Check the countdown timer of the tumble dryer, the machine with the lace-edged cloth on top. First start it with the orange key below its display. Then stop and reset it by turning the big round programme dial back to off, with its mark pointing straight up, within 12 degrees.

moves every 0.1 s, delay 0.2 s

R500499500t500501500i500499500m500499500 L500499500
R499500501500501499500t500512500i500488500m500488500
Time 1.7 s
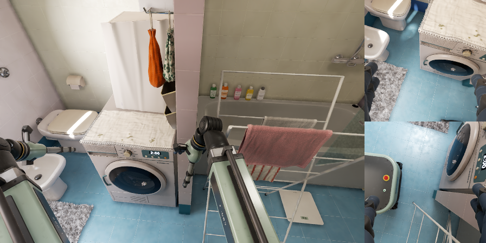C542 R504658357462592500480491598126t500425646i512574647m488574647e532604333 L381637359493579561599498515126t500575645i512426647m488426647e403594304

R498500501501502498500
R495500503502505496500t500510499i500490499m500490499
R491500505504509493500t500507499i500490499m500490499
R487500507505513490500t500506500i500489500m500489500
R484501509507515489500t500506500i500488500m500488500
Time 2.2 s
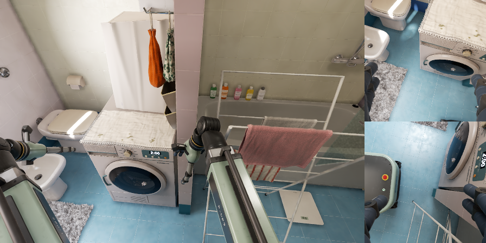C542 R503658358464593503483491598105t500438646i512560647m488560647e531604332 L381636359493579561599498515126t500575645i512426647m488426647e403594304

R482501510509517489500t500506500i500488500m500488500
R481502512511518489500t500507500i500488500m500488500
R481502512512518490500t500508500i500488500m500488500
R481503513514518492500t500509500i500495500m500495500
R481503513515518494500t500509500i500495500m500495500
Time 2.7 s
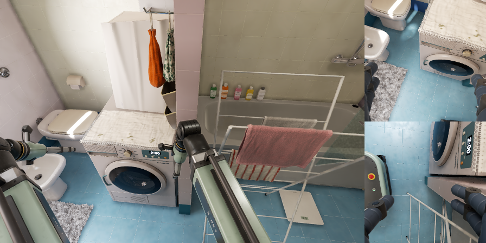C542 R498659362480596517501482598080t500446646i512544647m488544647e518603328 L381636359493579561599498515126t500575645i512426647m488426647e403594304

R481503514516518495500t500509500
R480504514516517496500t500504500i500499500m500499500
R480504515517516497500t500507499i500492499m500492499
R481505516518516499500t500504500i500499500m500499500
R481505517519515501500t500509499i500493499m500493499
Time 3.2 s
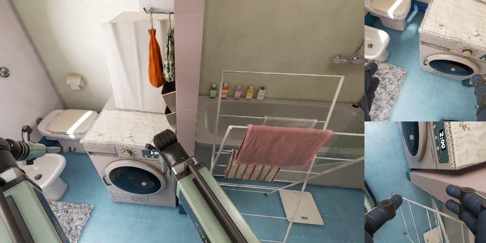C542 R489660369498591542525459588060t500459646i512537647m488537647e505606322 L381636359493579561599498515126t500575645i512426647m488426647e403594304

R482506519520514503500t500501500i500503500m500503500
R482507520520512504500
R483508521520511505500
R484509522520510506500
R486509521519509507500
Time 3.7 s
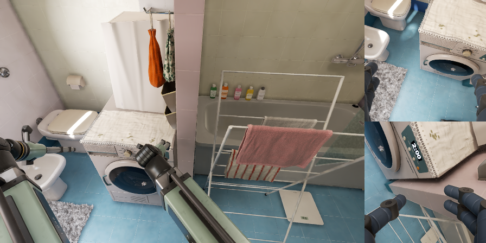C542 R482662376507578563541440569052t500464645i512534646m488534646e494615318 L381637359493579561599498515126t500575645i512426647m488426647e403594304

R490509520516507507500
R494508516512505506500
R498507512508503504500
R500504507505502502500
hold
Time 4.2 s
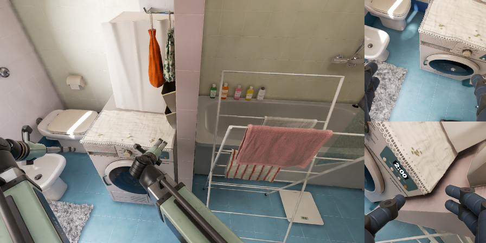C542 R477666385510560580554430546055t500463645i512536646m488536646e487625318 L381637359493579561599498515126t500575645i512426647m488426647e403594304

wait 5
R501499501
hold
hold
R501499500
hold
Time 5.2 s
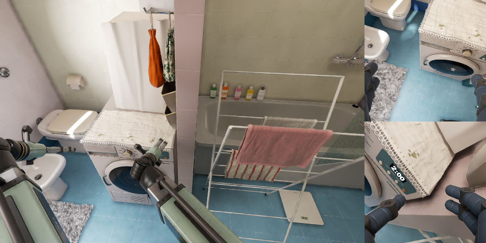C542 R477667387510557581556429543055t500463645i512536646m488536646e487628319 L381637359493579561599498515126t500575645i512426647m488426647e403594304

hold
L501500500
R501503500e500504500 L501503500e500504500
R501509500e500510500 L501509500e500510500
R501517500e500518500 L500517500e500518500
R500524500e500525500 L500524500e500525500
R500531500e500531500 L500530500e500531500
R500536501e500535500 L501535500e500535500
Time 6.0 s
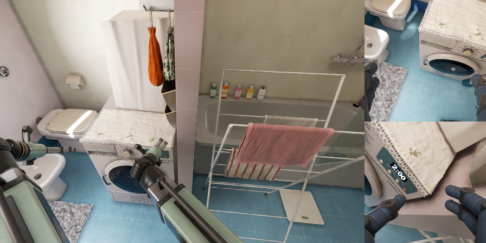C542 R474671389510557581555429543055t500463645i512536646m488536646e484632320 L378641360493579561599498515126t500575645i512426647m488426647e400599306

R500531501e500531500 L501531500e501530500
R501525500e500525500 L501525500e500525500
R501521500e501522500 L501521500e500522500
R501523500e501524500 L501522500e500523501
R500523500e500524500 L500523500e500524501
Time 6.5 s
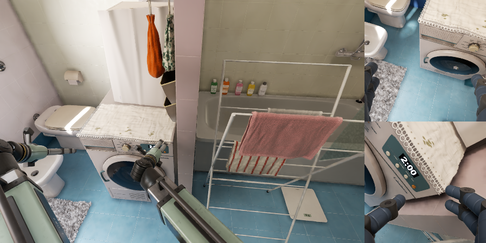C542 R472672390510557581556429543055t500463645i512536646m488536646e482633322 L376642362493579561599498514126t500575645i512426647m488426647e398599307

R500524500e500525500 L500524501e500525501
R500526500e500527500 L500526500e500527500
R500528500e500528500 L501527500e500528500
R501524500e500525500 L501523500e500524500
R501523500e501524500 L501523500e500524500
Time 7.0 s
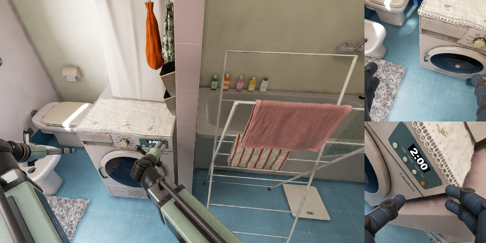C542 R471672388510557581556429543055t500463645i512536646m488536646e482632320 L376642360493579561599498515126t500575645i512426647m488426647e397599306

R501522500e501523500 L500522500e500523500
R500523500e500524500 L500523500e500524500
R500521500e500522500 L500520500e500522500
R500515500e500518500 L501515500e500518501
hold
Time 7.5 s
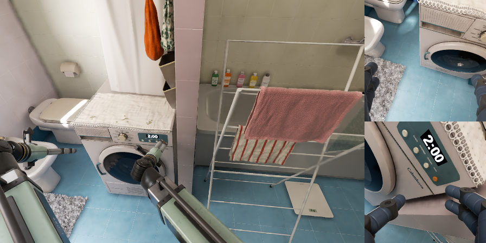C543 R474672388511557581556429543055t500463645i512536646m488536646e484634320 L378642361493579561599498514126t500575645i512426647m488426647e399600306

hold
hold
hold
hold
hold
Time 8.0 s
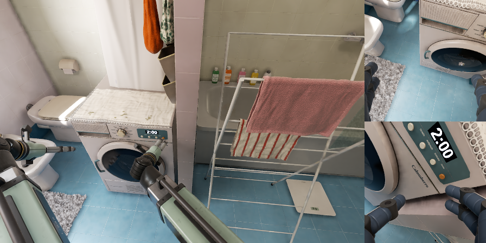C542 R472666390511557581556429543055t500463645i512536646m488536646e481627322 L376636363493579561599498514126t500575645i512426647m488426647e397594308

R501506503
R501512506
R502521511
R502525516500500501500
R503523521
R503517524
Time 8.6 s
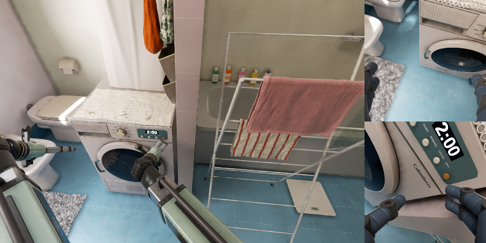C542 R472671392511557581556429543055t500463645i512536646m488536646e481630323 L376636363493579561599498514126t500575645i512426647m488426647e397594308

R503509522
R502503517
R502500513
R502499510
R501500508
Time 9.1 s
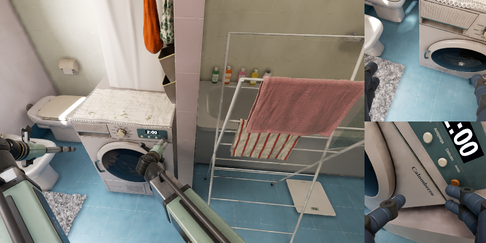C542 R473676400511557581557429543055t500463645i512536646m488536646e481636331 L376636363493579561599498514126t500575645i512426647m488426647e397594308

R500500505
R500500504i500501501
L500500501
Ri500504501
hold
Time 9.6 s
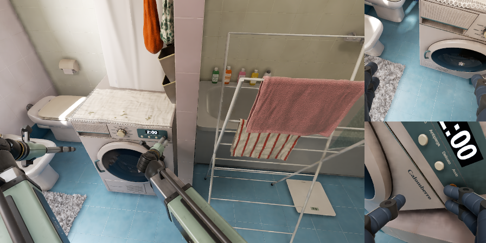C542 R473676403511557581557429542054t500463645i512533646m488536646e481636334 L376636363493579561599498514126t500575645i512426647m488426647e397594308

Ri500506501
Ri500507502
R500500501
R499499497500500500500i500508502
R496499490501500500500i500509502
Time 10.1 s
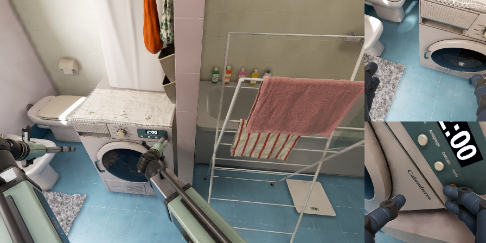C542 R473676403511557581557429542053t500463645i512532646m488536646e481636334 L376636363493579561599498514126t500575645i512426647m488426647e397594308

R485497482506500499500
R470494474512499498500t500502500i500501500m500498500
R453491475517499498500t500504500i500494499m500497500
R442487481520499498500t500514498i500485497m500489499
R435486491521499498500t500502500i500495499m500498500
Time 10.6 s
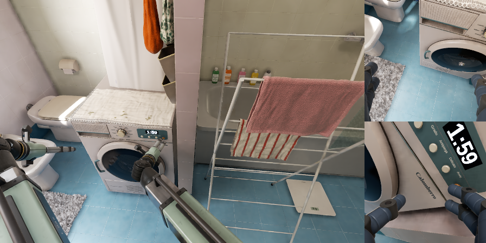C542 R469676398511552584556426538057t500464645i512540648m488536646e478637328 L376636363493579561599498514126t500575645i512426647m488426647e397594308

R433485498522499498500
R433485504522499498500m500503501
R435485508522499498500
R442487511520499498500
R450489512517499498500
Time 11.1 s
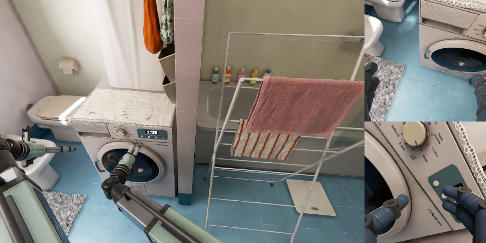C542 R441669395511522597552416513047t500467645i512532646m488532646e455647321 L376636363493579561599498514126t500575645i512426647m488426647e397594308

R464492512513499499500
R477494510509499499500
R489496508
R496498504
hold
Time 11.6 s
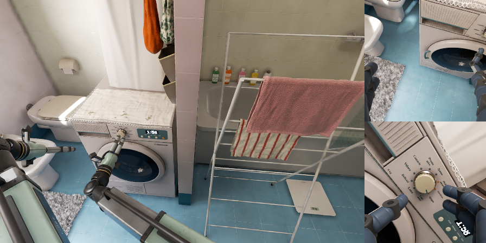C542 R424665399511502599550414496048t500467645i512532646m488533647e437655325 L376636363493579561599498514126t500575645i512426647m488426647e397594308

hold
hold
hold
hold
R500499501
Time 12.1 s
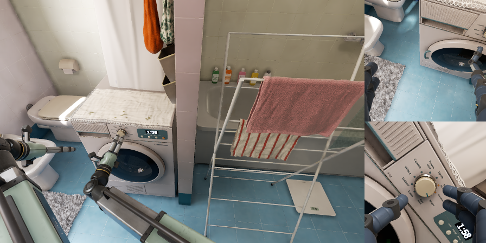C542 R423664400510500599550414495048t500467645i512532646m488533647e436656326 L376636363493579561599498514126t500575645i512426647m488426647e397594308

R501499505
R501499511
R503499517501500500500
R503499522t500504500i500495500m500495500
R503499522
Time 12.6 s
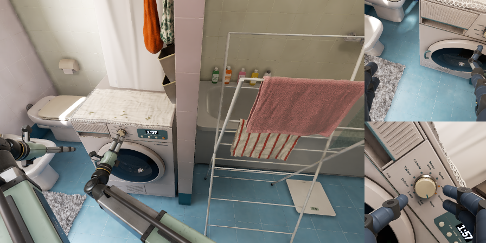C542 R423664402511500599550414495048t500467645i512532646m488533647e436656327 L376636363493579561599498514126t500575645i512426647m488426647e397594308

R502499520t500504500m500495500
R502499515t500504500i500495500m500495500
R501499510t500504500i500495500m500495500
R501499506t500504500m500495500
R501499504t500499500i500495500m500495500
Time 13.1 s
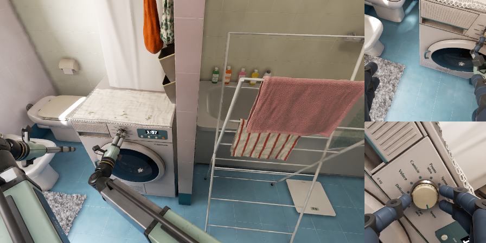C542 R424664410511499599550414494038t500472645i512527646m488527647e436657334 L376636363493579561599498514126t500575645i512426647m488426647e397594308

R501499502500500499500i500495500m500499500
R501499502t500501500i500501500
R501499502499500498500t500514496i500493497m500491497
R501499501499500497500t500526490i500484494m500482493
R501499501499500493500t500532485i500476491m500474490
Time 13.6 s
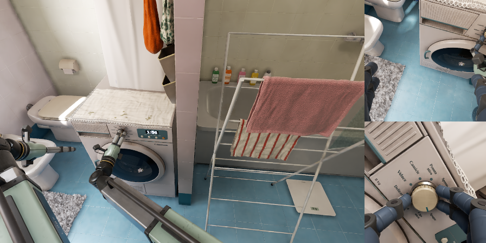C542 R424664411510499599549413494033t500473645i512523647m488523647e436657336 L376636363493579561599498514126t500575645i512426647m488426647e397594308

R501499501499500487500i500476491
R500499501497500474500
R500499501496500462500
R500499501495500452500i500475490
R501499501494500446500
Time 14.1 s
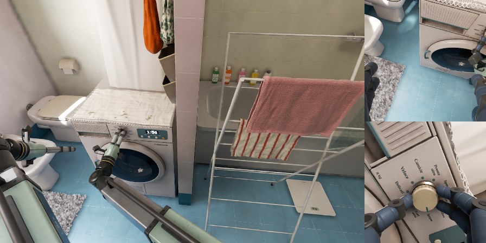C542 R424664411511499599533406496030t500475644i512523646m488522647e436657336 L376636363493579561599498514126t500575645i512426647m488426647e397594308

R501499501493500444500
R501499501493500443500
R501499501493500444500
R501499501493500444500
R501499501493500444500
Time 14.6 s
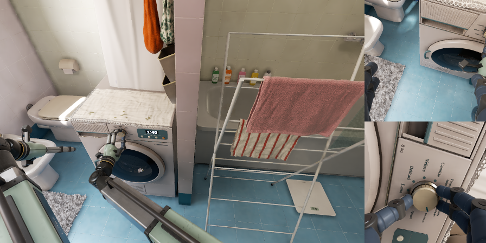C542 R424664411511499599467406503030t500475644i512523646m488522647e436657336 L376636363493579561599498514126t500575645i512426647m488426647e397594308

R501499501494500445500
R501499501494500449500
R501499501495501456500
R501499501496501467500
R501499501497501477500
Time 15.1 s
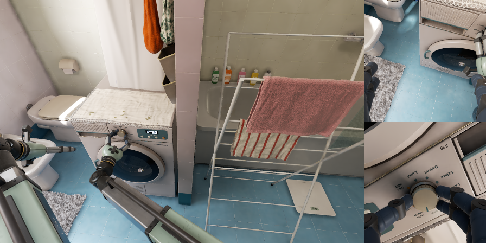C542 R424664411510499600408461508030t500475644i512523646m488522647e437657336 L376636363493579561599498514126t500575645i512426647m488426647e397594308

R501499501498501487500
hold
hold
hold
hold
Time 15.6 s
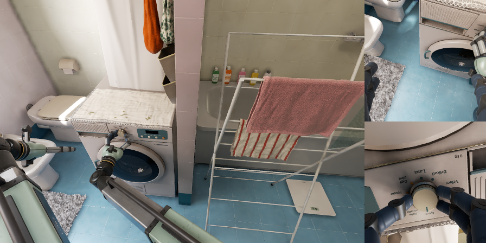C542 R424664411510499600401486509030t500475644i512523646m488523647e437657336 L376636363493579561599498514126t500575645i512426647m488426647e397594308

hold
hold
R501499500t500523491i500481493m500480493
Rt500508498i500493498m500493498
R500499499t500499500i500501500m500501500
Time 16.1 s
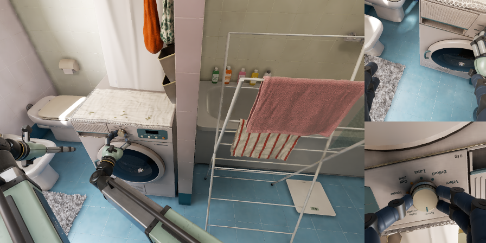C542 R424664411510499600401486509030t500475644i512523646m488523647e437657336 L376636363493579561599498514126t500575645i512426647m488426647e397594308

R500499498t500497500i500503500m500503500
R500499495t500495500i500505500m500505500
R499499491t500498500i500503500
R498499482t500492500i500509500m500510500
R497499473t500481501i500519500m500520500
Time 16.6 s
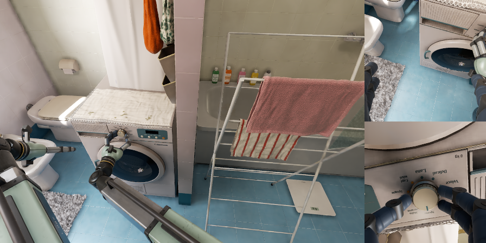C542 R424664411510500599401487510036t500472645i512526646m488525647e436657335 L376636363493579561599498514126t500575645i512426647m488426647e397594308

R496499463t500476501i500524500m500524500
R496499457i500519500
R496499456
R497499460
R497499469
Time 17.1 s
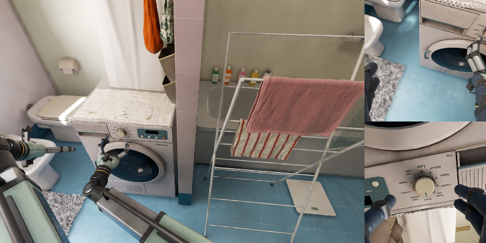C542 R422664397510500599401487510085t500448646i512550647m488551647e436656325 L376636363493579561599498514126t500575645i512426647m488426647e397594308

R498500479
R499499489
R500499495
hold
hold
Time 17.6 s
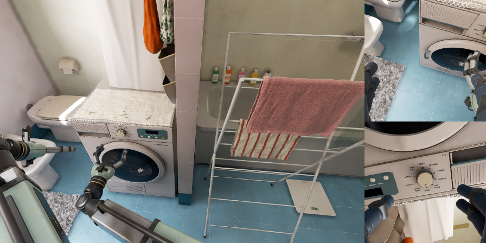C542 R421664387510500599401487510089t500446646i512553647m488553647e435656315 L376636363493579561599498514126t500575645i512426647m488426647e397594308

hold
hold
hold
hold
hold
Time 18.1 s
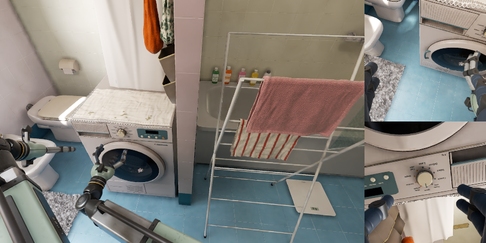C542 R421664387510500599401487510089t500446646i512553647m488553647e435656314 L376636363493579561599498514126t500575645i512426647m488426647e397594308

hold
hold
hold
hold
hold
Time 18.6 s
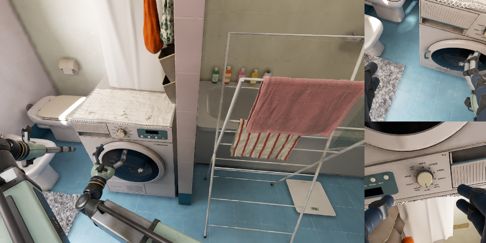C542 R421664387511500599401487510089t500446646i512553647m488553647e435656314 L376636363493579561599498514126t500575645i512426647m488426647e397594308

done
